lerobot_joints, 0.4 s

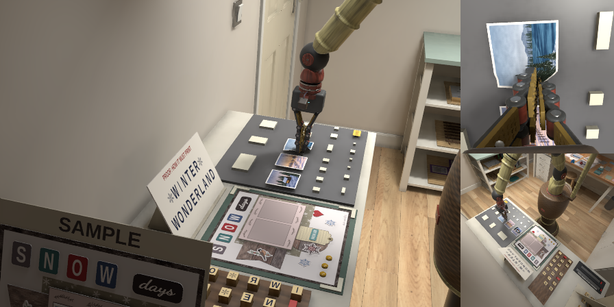R joints 18 26 35 84 1 33 72, 597 -180 39, 3 0 -100, -100 1 -3, 0. Torso joints 234. Base. Camera 415 1258 729, 24 -86 -45, -96 -29 4
{"j1.pos": 17.9, "j2.pos": 26.1, "j3.pos": 35.1, "j4.pos": 84.3, "j5.pos": 0.9, "j6.pos": 32.8, "j7.pos": 72.0, "grip.pos": 0, "t1.pos": 233.7, "forward.pos": 0.0, "left.pos": 0.0, "turn_left.pos": 0.0}

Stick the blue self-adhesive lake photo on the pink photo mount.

{"j1.pos": 18.1, "j2.pos": 25.1, "j3.pos": 34.7, "j4.pos": 84.7, "j5.pos": 1.1, "j6.pos": 33.4, "j7.pos": 71.5, "grip.pos": 0, "t1.pos": 233.7, "forward.pos": 0.0, "left.pos": -0.2, "turn_left.pos": 0.0}
